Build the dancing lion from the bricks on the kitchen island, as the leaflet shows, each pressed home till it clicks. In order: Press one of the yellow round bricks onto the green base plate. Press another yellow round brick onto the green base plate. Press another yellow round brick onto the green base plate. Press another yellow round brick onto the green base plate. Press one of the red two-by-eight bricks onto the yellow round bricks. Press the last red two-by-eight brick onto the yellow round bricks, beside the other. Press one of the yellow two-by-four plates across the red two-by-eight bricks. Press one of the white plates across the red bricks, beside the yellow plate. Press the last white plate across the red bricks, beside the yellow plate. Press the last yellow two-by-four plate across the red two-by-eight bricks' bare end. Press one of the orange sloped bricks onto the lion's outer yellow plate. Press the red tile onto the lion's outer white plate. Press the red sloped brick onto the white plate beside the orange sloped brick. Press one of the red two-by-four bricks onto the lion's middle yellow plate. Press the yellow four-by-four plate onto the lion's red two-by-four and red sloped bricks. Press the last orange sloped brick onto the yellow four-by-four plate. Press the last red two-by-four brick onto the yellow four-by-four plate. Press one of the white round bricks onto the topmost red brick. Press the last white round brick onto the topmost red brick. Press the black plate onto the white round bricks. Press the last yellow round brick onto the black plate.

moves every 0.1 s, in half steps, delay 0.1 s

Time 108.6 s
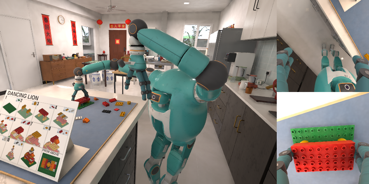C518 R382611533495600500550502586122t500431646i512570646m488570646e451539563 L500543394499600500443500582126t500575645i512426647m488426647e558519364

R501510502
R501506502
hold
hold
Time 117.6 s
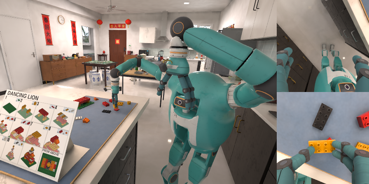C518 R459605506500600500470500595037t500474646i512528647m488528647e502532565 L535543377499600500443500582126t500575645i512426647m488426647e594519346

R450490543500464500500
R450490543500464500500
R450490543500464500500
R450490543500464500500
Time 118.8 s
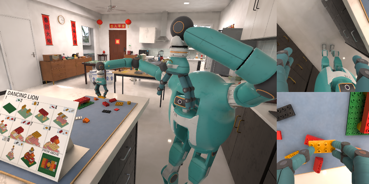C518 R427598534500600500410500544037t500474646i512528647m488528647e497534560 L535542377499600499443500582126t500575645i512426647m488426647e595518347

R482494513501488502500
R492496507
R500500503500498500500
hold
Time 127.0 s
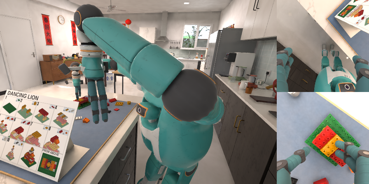C518 R384599520498600500475499597054t500464645i512535647m488535646e458535536 L470543352499600500456500590126t500575645i512426647m488426647e524519313

R499500487500536500500
R501500489500536500500e495492494
R501502489500536500500
R499502487500536500500
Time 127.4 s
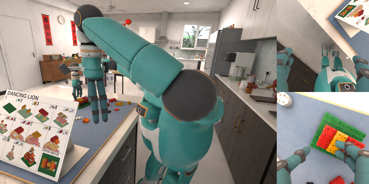C518 R384599518498600501503499600054t500464645i512535647m488535646e457534535 L470543352499600500456500590126t500575645i512426647m488426647e524519313

R501502489500536500500
R501502489500536500500
R501502489500538500500
R499502487500538500500
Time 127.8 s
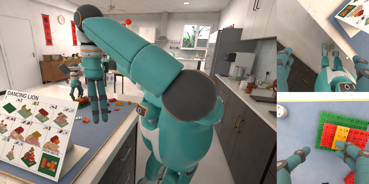C518 R384599515499600501530499595054t500464645i512535647m488535646e456534535 L470543352499600500456500590126t500575645i512426647m488426647e524519313

R499502487500538500500
R501502489500538500500
R501500489500538500500
R501500489500538500500
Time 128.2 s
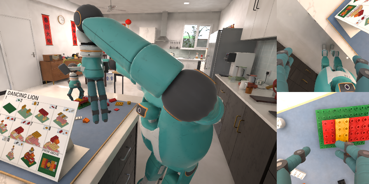C518 R384600513499600501556499583054t500464645i512535647m488535646e455535534 L470543352499600500456500590126t500575645i512426647m488426647e524519313

R499502487500538500500
R499502487500536500500
R501502489500536500500
R501502489501538502500
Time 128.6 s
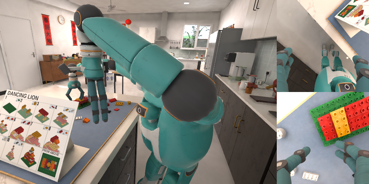C518 R384600510500600501577499564054t500464645i512535647m488535646e454535533 L470543352499600500456500590126t500575645i512426647m488426647e524519313

R501502489500536503500
R501500489498536501500
R501502489500536500500
R499502487500536500500
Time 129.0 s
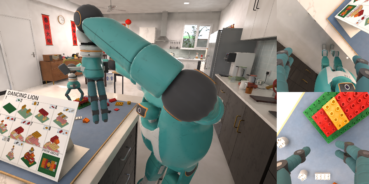C518 R384600507500600501592500540054t500464645i512535647m488535646e454535532 L470543352499600500456500590126t500575645i512426647m488426647e524519313

R499502487500536500500
R501500489500538500500e498494494
R502500487500538500500e498492494
R501500486498538501500
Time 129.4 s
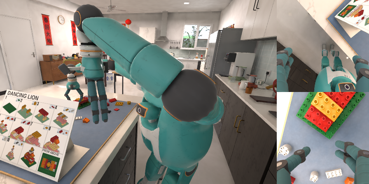C518 R384601505500600501599499513054t500464645i512535647m488535646e453534531 L470543352499600500456500590126t500575645i512426647m488426647e524519313

R499504487500538500500
R499500490501538502500
R501502489501538502500
R501502489498536501500
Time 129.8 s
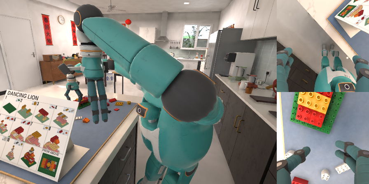C518 R384601502500600501599500484054t500464645i512535647m488535646e453534530 L470543352499600500456500590126t500575645i512426647m488426647e524519313

R501502489498536501500
R501502489500536500500
R501506489500534500500
R499510490500530500500
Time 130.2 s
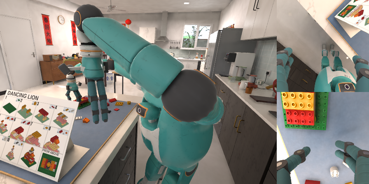C518 R385601499500600500590500457054t500464645i512535647m488535646e452534530 L470543352499600500456500590126t500575645i512426647m488426647e524519313

R499516493500524500500
R500518494500516500500
R500518497500508500500
R500516500
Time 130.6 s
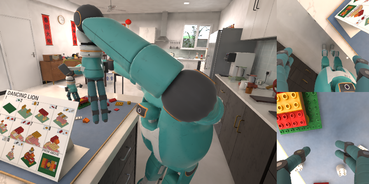C518 R385604498500600500581500441054t500464645i512535647m488535646e451535529 L470543352499600500456500590126t500575645i512426647m488426647e524519313

hold
hold
hold
B501501504
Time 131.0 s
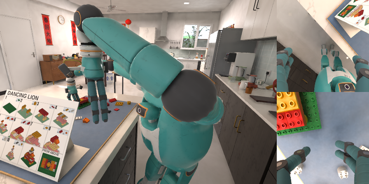C518 R385606498500600500580500441054t500464645i512535647m488535646e451536529 L470543352499600500456500590126t500575645i512426647m488426647e524519313

B504504517
B509507535
R500500494 B513510551
B516513560
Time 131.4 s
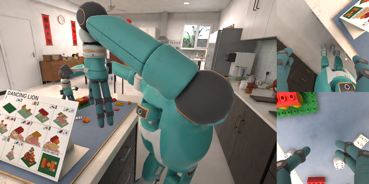C518 R379606483500600500585500447054t500464645i512535647m488535646e445535522 L475543344499600499449500586126t500575645i512426647m488426647e529519309

B516514562
B515512558
B512510548
R500500503498502501500 B508507533
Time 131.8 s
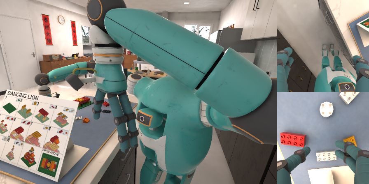C518 R369606443500600500593500463054t500464645i512535647m488535646e427536494 L488543323499600500435500576126t500575645i512426647m488426647e548519300

B504503514
hold
R500502506
hold
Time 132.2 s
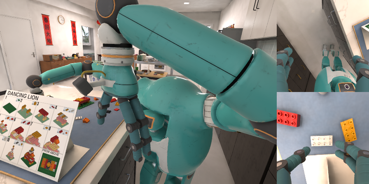C518 R368606434500600500594500466054t500464645i512535647m488535646e422535484 L491543319499600500432500573126t500575645i512426647m488426647e555519298

hold
hold
R500506500
R498514501500502500500
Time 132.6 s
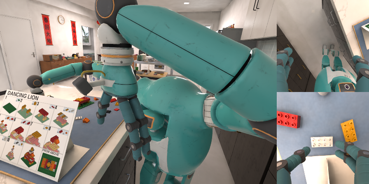C518 R368607434500600500594500466054t500464645i512535647m488535646e422536484 L491543319499600500432500573126t500575645i512426647m488426647e555519298

R497522500
R497528497500502500500
R499528498
R498526501t500504500i500496500m500496500
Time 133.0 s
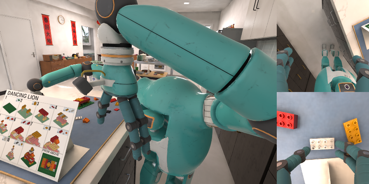C518 R367612434500600500593500464054t500464645i512535647m488535646e421537483 L491543320499600500432500573126t500575645i512426647m488426647e555519298

R500516500t500505500i500495500m500495500
R500508500t500505500i500495500
Rt500505500i500495500m500495500
Rt500505500i500495500m500495500
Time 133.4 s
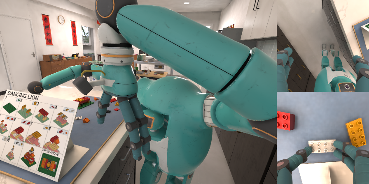C518 R367615435500600500593500464045t500468645i512530647m488530646e421538483 L491543320499600500432500573126t500575645i512426647m488426647e555519298

Rt500505500i500495500m500495500
Rt500505500i500495500m500495500
R500502500t500501500i500494500m500495500
R500502500i500494500m500495500
Ri500494500m500500499
Rt500501500i500493500m500501500
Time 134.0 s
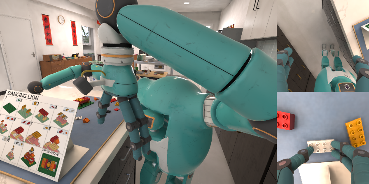C518 R367615434500600500593500464037t500471646i512525647m488525647e421538483 L492543319499600500432500573126t500575645i512426647m488426647e555519298

Ri500493499
hold
Ri500495499
Rt500508498i500492498m500495499
R498500501t500515495i500487496m500490497
R498496501t500520493i500483494m500486496
R498492501
